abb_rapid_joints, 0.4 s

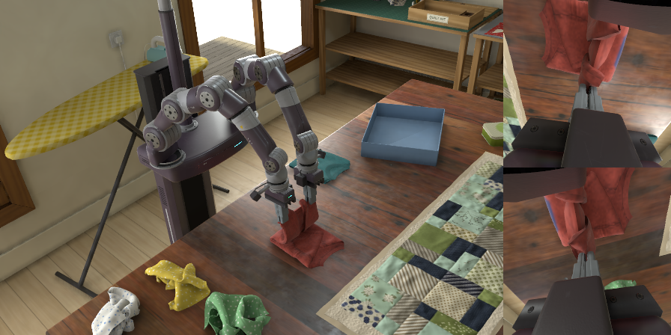R joints -15 39 14 90 -2 33 -70, 503 -78 142, 7 0 -100, 100 -6 7, 4. L joints -17 37 21 81 -1 37 -76, 511 58 141, 7 -1 -100, -100 6 -7, 6. Torso joints 746. Base. Camera 1377 -995 1214, -61 56 -56, 72 69 -9
T_ROB_R: MoveAbsJ [-14.7,38.9,14.0,90.1,-1.8,32.8,-70.4], vmax, fine, tool0;
T_ROB_R: g_MoveTo 3.7;
T_ROB_L: MoveAbsJ [-16.6,37.4,21.0,81.1,-1.3,36.5,-75.9], vmax, fine, tool0;
T_ROB_L: g_MoveTo 6.4;
Set_torso [745.9];
Set_base [0.0,0.0,0.0];

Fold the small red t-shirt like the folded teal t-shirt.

T_ROB_R: MoveAbsJ [-17.5,28.2,17.5,102.6,-0.8,30.1,-68.3], vmax, fine, tool0;
T_ROB_R: g_MoveTo 6.1;
T_ROB_L: MoveAbsJ [-18.6,25.2,25.5,94.8,-0.7,32.7,-74.3], vmax, fine, tool0;
T_ROB_L: g_MoveTo 5.9;
Set_base [0.1,-0.1,0.0];
